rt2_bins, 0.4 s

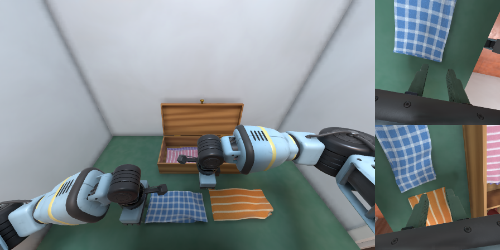R 405 -64 130, 11 0 -99, 99 0 11, 34. L 313 157 87, 0 0 -100, -100 1 0, 34. Base. Head 0 38. Camera 153 0 608, 79 0 -62, 0 -100 0

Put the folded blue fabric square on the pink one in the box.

0 73 126 100 128 146 128 176 128 128 128 128 128 128 176 128 128 128 128 128
